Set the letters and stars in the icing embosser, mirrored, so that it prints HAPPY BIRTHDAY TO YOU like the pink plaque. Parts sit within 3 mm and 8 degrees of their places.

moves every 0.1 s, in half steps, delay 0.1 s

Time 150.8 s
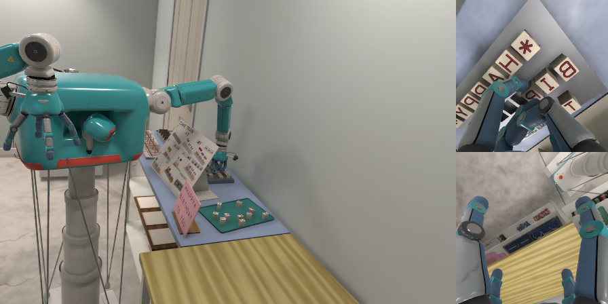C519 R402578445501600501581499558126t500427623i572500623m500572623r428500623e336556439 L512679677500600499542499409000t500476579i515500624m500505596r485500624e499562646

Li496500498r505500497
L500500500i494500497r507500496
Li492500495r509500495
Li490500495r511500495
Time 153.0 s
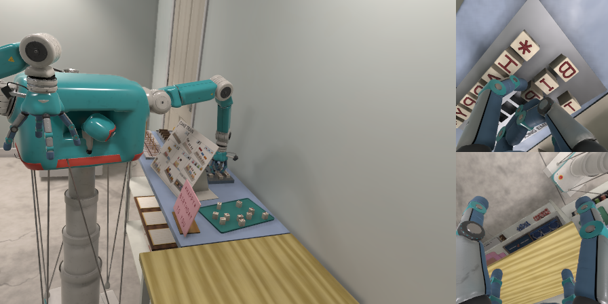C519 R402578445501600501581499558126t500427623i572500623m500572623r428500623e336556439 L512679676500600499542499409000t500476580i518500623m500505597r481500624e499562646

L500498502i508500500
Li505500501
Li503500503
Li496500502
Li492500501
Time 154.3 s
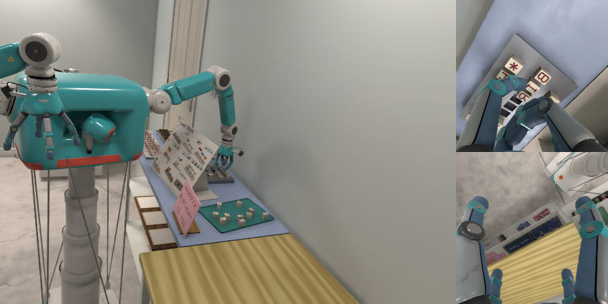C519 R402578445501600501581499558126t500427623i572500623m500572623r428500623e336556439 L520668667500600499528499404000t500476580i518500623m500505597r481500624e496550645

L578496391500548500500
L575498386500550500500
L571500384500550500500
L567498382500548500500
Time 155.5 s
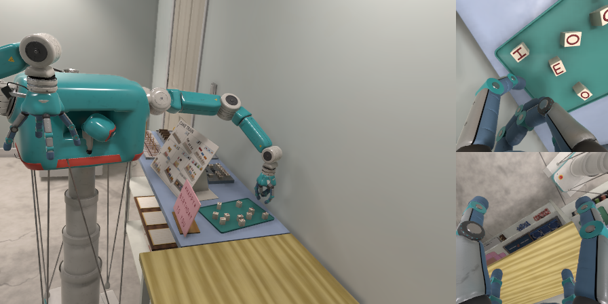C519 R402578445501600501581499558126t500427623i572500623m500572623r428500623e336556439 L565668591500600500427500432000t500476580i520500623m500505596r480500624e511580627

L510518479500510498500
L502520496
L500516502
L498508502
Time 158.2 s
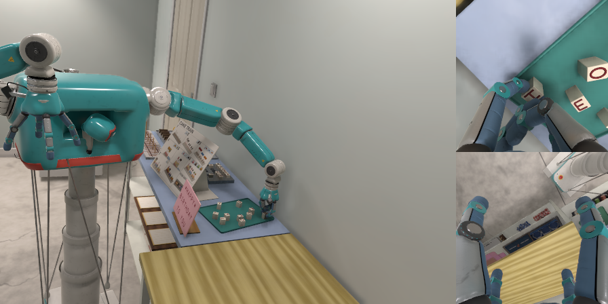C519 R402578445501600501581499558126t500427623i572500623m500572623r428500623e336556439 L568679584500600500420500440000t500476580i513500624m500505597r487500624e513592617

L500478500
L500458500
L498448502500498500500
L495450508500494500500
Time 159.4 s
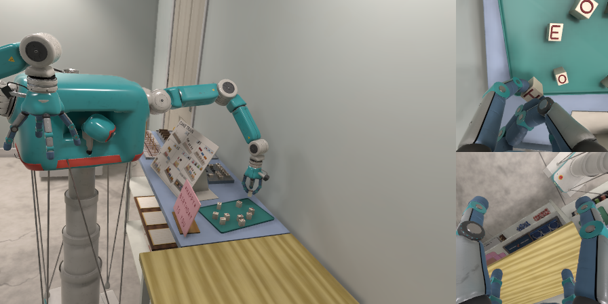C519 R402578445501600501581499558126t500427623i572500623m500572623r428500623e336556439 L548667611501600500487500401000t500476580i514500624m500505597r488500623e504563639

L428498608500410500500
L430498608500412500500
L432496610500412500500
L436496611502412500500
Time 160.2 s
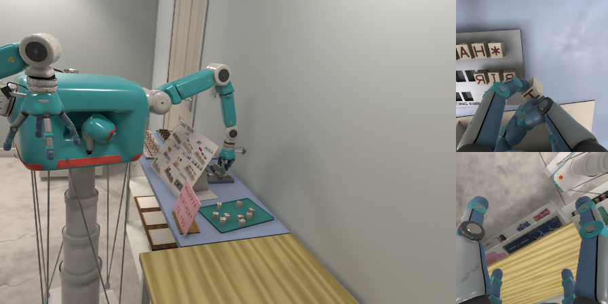C519 R402578445501600501581499558126t500427623i572500623m500572623r428500623e336556439 L519667659501600502595500468000t500476580i514500624m500505597r488500623e494547644

L452508606502418500500
L459512595502426500500
L472516564500450500500
L485520535500474500500
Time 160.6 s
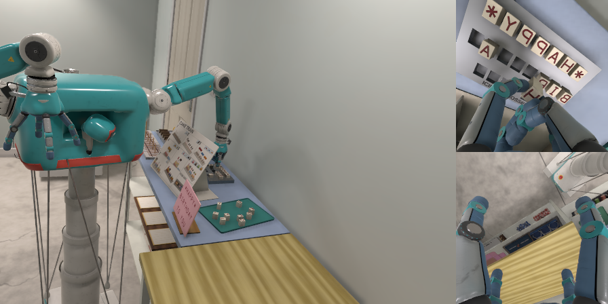C519 R402578445501600501581499558126t500427623i572500623m500572623r428500623e336556439 L509669682499600502596500529000t500476580i514500624m500505596r488500623e495553646

L493524515502488500500
L498526504
L498516500
hold
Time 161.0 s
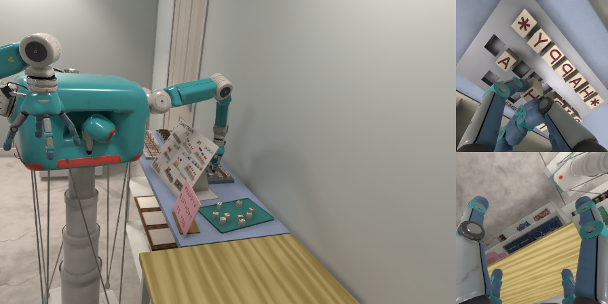C519 R402578445501600501581499558126t500427623i572500623m500572623r428500623e336556439 L507674687498600503591500541000t500476580i514500624m500505596r488500623e499561646

hold
hold
hold
hold
L502498500
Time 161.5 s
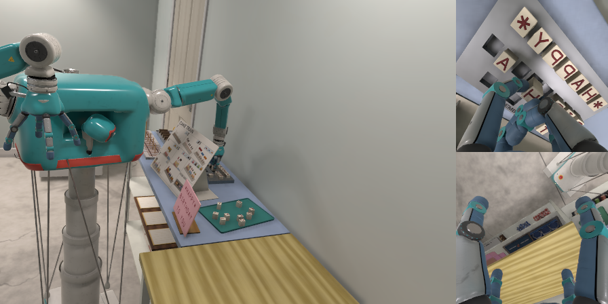C519 R402578445501600501581499558126t500427623i572500623m500572623r428500623e336556439 L507675687498600503591500540000t500476580i514500624m500505596r488500623e499562646

L502498500498500500500
hold
hold
L500500502504498500500
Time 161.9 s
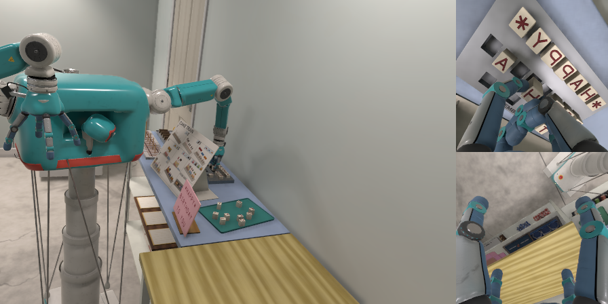C519 R402578445501600501581499558126t500427623i572500623m500572623r428500623e336556439 L507675687499600502591500540000t500476579i514500624m500505596r488500623e499562646

L502502504506498501500
L502502502
L500504502
L498508502
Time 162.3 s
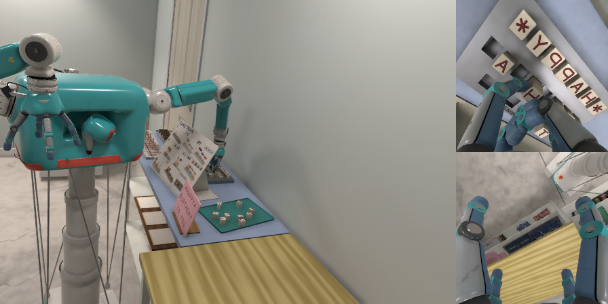C519 R402578445501600501581499558126t500427623i572500623m500572623r428500623e336556439 L507676687498600505591500541000t500476580i514500624m500505597r488500623e499562646

L498510500
L500512500e500512504
L500514500i497500498r501500500e499514506
L500514502i495500498r501500501
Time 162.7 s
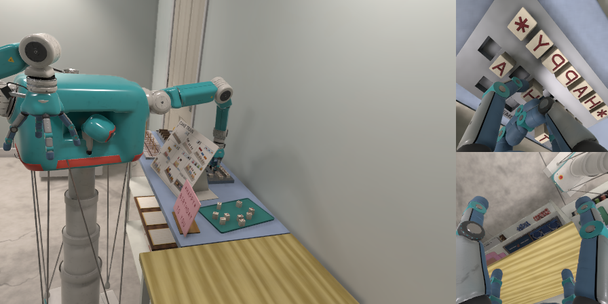C519 R401578445501600501581499558126t500427623i572500623m500572623r428500623e336556439 L507678687498600505591500541000t500476579i514500624m500505596r488500623e499564646

L500510502i493500497r503500501
L500502500i491500497r505500500
L498500500i489500495r507500499
L498500500i487500494r508500497
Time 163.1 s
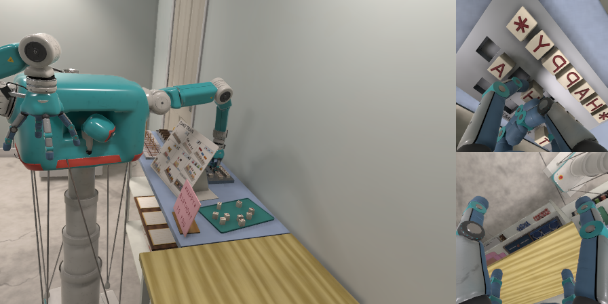C519 R401578445501600501581499558126t500427623i572500623m500572623r428500623e336556439 L507679687498600505591499541000t500476580i514500624m500505597r487500625e499565646

Li486500493r509500496
Li484500492r509500495
Li484500491r508500495
Lr507500495
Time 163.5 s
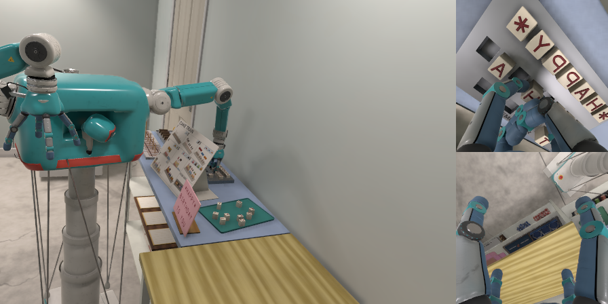C519 R402578445501600501581499558126t500427623i572500623m500572623r428500623e336556439 L507679687498600505591499541000t500476580i513500624m500505596r487500624e499565646

L500504500
L500508500
L500510500
L500512500i499500500r504500500
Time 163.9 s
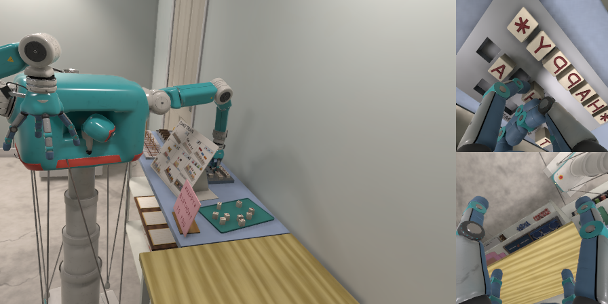C519 R401578445501600501581499558126t500427623i572500623m500572623r428500623e336556439 L507679687499600505591499541000t500476579i512500623m500505596r485500623e499566646

L500504500500500502500r507500500
L500498500i499500501r508500500
L500498500i495500499r508500500
L498498502i492500497r508500498
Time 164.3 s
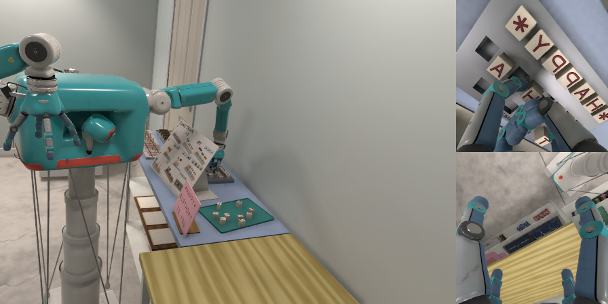C519 R402578445501600501581499558126t500427623i572500623m500572623r428500623e336556439 L507679687498600505591500541000t500476580i516500625m500505597r488500624e499565646

L498500502i488500494r508500497
Li486500493r507500496
Li490500495r497500499
Li492500496r492500500
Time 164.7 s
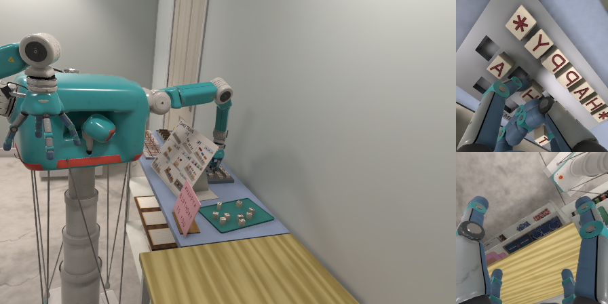C519 R402578445501600501581499558126t500427623i572500623m500572623r428500623e336556439 L507679687498600505591500541000t500476579i515500625m500505596r488500624e499565646

Li495500497r492500500
Li498500498r491500500
Li503500500r489500502
Li506500502r494500502
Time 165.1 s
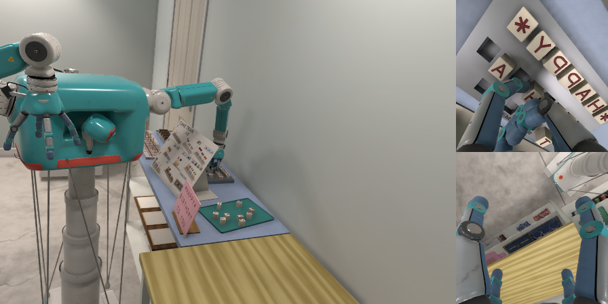C519 R402578445501600501581499558126t500427623i572500623m500572623r428500623e336556439 L507679687498600505591500541000t500476580i513500623m500505597r481500623e499565646

Li508500504r498500503
Li504500502r503500501
Li500500501r506500500
Li498500499r506500500
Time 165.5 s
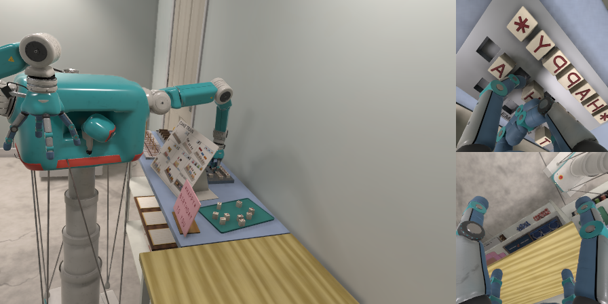C519 R402578445501600501581499558126t500427623i572500623m500572623r428500623e336556439 L507679687498600505591500541000t500476580i520500626m500505596r481500625e499565646

Lr502500500
Lr499500499
Lr497500499
Lr494500499
Lr497500499
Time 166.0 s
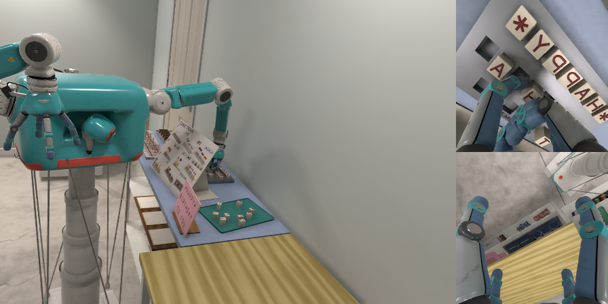C519 R402578445501600501581499558126t500427623i572500623m500572623r428500623e336556439 L507679687498600505591500541000t500476580i518500625m500505597r482500625e499565646

Li501500499
L500498502r498500500
Lr497500501
Lr497500502
Lr497500502
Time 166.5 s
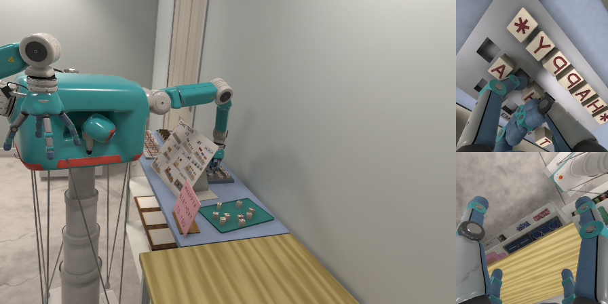C519 R402578445501600501581499558126t500427623i572500623m500572623r428500623e336556439 L507679688498600505591500541000t500476580i518500624m500505596r480500624e499566646

Lr498500502
L500490500r499500501
L500474500r501500500
L500466498498500498500r502500499
L501468494492500497500i501500499r501500498
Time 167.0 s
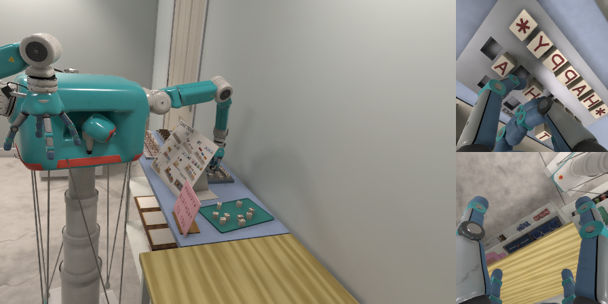C519 R402578445501600501581499558126t500427623i572500623m500572623r428500623e336556439 L507676687498600505591500541000t500476580i519500624m500505597r479500625e499563646

L503478490486500495500
L505490486481500492500
L505496486481500490500
L505498488485500493500
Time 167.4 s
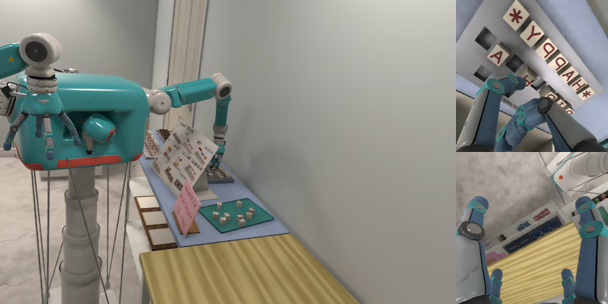C519 R402578445501600501581499558126t500427623i572500623m500572623r428500623e336556439 L508672684503600493591500541000t500476580i519500623m500505597r480500624e498560647

L503502494490500495500
L500510498
L500514500498500500500
L500516502
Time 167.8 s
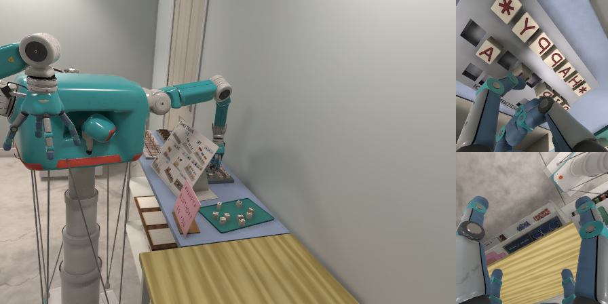C519 R402578445501600501581499558126t500427623i572500623m500572623r428500623e336556439 L509674683506599488591500541000t500476579i519500623m500505596r480500624e498563647

L500514504
L498514502i504500501
Li508500504
L500506498i512500505
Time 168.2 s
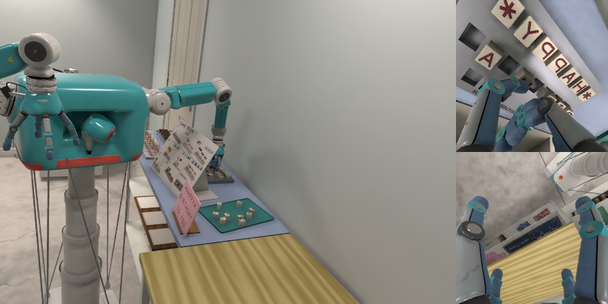C519 R401578445501600501581499558126t500427623i572500623m500572623r428500623e336556439 L508676684506599488591500541000t500476580i515500620m500505597r480500624e499566647

L500498496i514500505
L500486496i516500505
L500480498i516500504
L500476500i509500503
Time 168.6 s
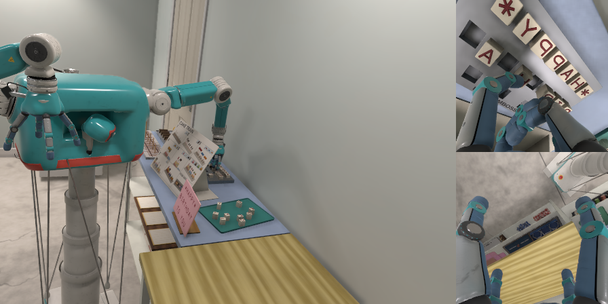C519 R402578445501600501581499558126t500427623i572500623m500572623r428500623e336556439 L509674683506599487591500541000t500476580i526500624m500505596r480500624e499564647

L500480500i496500500
Li490500498
hold
Li494500498
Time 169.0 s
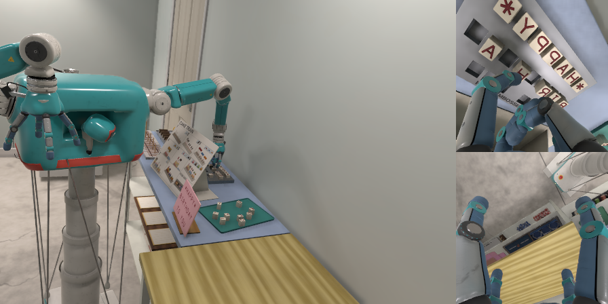C519 R402578445501600501581499558126t500427623i572500623m500572623r428500623e336556439 L509671683506599487591500541000t500476580i525500625m500505597r480500624e498561647

Li497500499
L498490502
L500476502
L505464492500504500500i499500500
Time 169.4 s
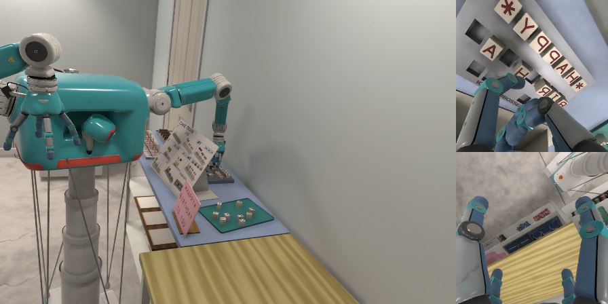C519 R402578445501600501581499558126t500427623i572500623m500572623r428500623e336556439 L509670683506599487591500541000t500476580i521500623m500505597r480500624e498560647

L510460477500512500500
L521466448502526502500
L538476413499542506500
L546484390499554508500
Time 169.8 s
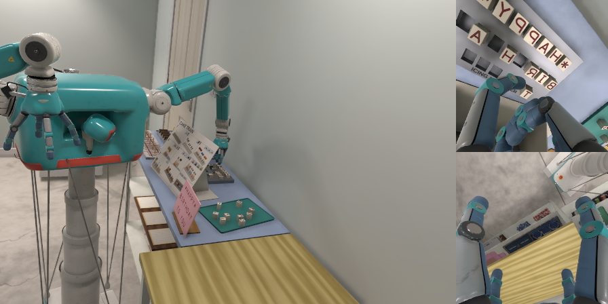C519 R401578445501600501581499558126t500427623i572500623m500572623r428500623e336556439 L512663675503599487596501527000t500476579i520500623m500505596r480500624e495551646

L546492376499560508500
L538496371497562506500
L532498368498562502500
L524498366500562498500
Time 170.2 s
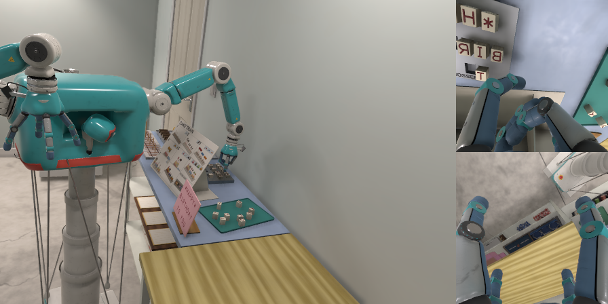C519 R402578445501600501581499558126t500427623i572500623m500572623r428500623e336556439 L521661647492599488598506482000t500476580i520500623m500505597r480500624e494545643

L519498363500562496500
L513498363501560494500
L507498362501560492500
L501498361501560490500
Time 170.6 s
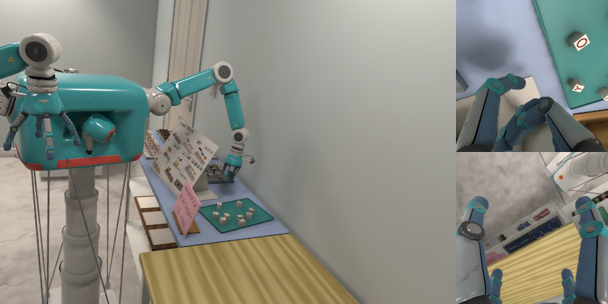C519 R402578445501600501581499558126t500427623i572500623m500572623r428500623e336556439 L524662617490599493580504440000t500476580i520500623m500505596r480500624e497546639

L497498363501560490500
L494500365503560490500
L490504365503558490500e535616493
L490510371501556490500
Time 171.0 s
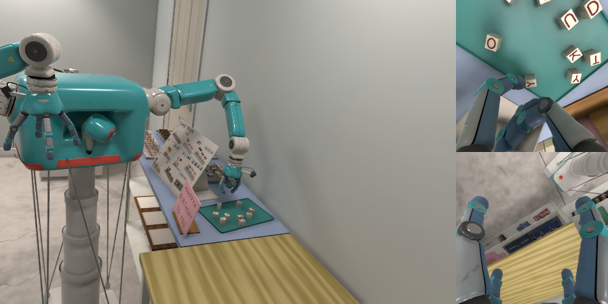C519 R402578445501600501581499558126t500427623i572500623m500572623r428500623e336556439 L523662587495600498545501411000t500476580i520500623m500505597r480500624e502560640

L487518380501552492500
L488528409501540494500
L491536445500524498500
L494538477500512500500
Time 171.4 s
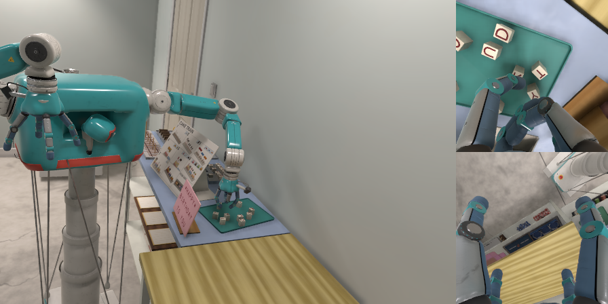C519 R402578445501600501581499558126t500427623i572500623m500572623r428500623e336556439 L521667564500600500512500401000t500476580i520500623m500505597r480500624e509585631

L496532496
L498520502
L498508502
hold
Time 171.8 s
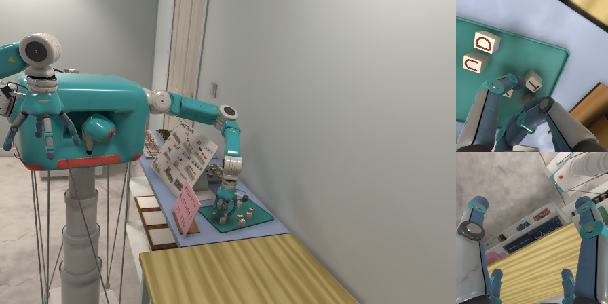C519 R402578445501600501581499558126t500427623i572500623m500572623r428500623e336556439 L521674562500600500509500400000t500476579i520500623m500505596r480500624e510592628

hold
hold
L500508502
L500520500
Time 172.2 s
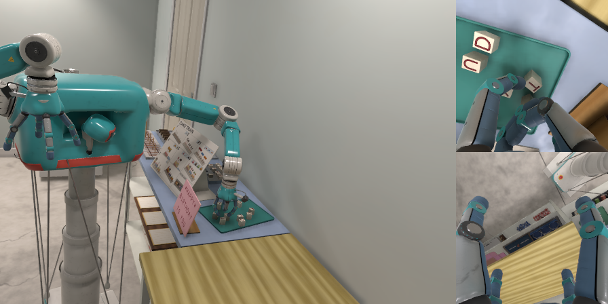C519 R402578445501600501581499558126t500427623i572500623m500572623r428500623e336556439 L521674562500600500509500400000t500476580i520500623m500505597r480500624e510592628

L498526500
L498522502
L500512502
hold
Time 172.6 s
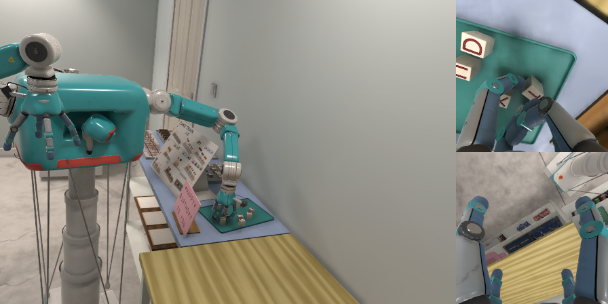C519 R402578445501600501581499558126t500427623i572500623m500572623r428500623e336556439 L521679562500600500509500400000t500476580i520500623m500505596r480500624e509595627

hold
L498496500
Li493500500r507500500
hold
hold
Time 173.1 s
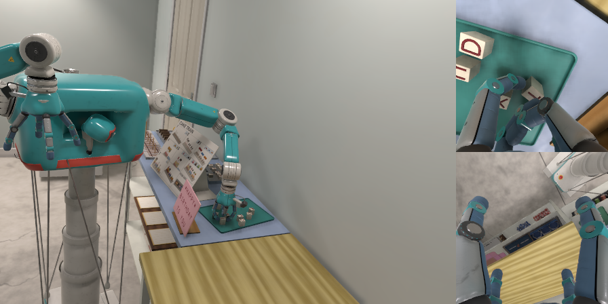C519 R402578445501600501581499558126t500427623i572500623m500572623r428500623e336556439 L521680562500600500509500400000t500476580i519500623m500505597r481500624e509596627

Li495500499r505500499
Li493500498r507500497
Li490500496r510500495
Li488500495r511500494
Li487500493r512500493
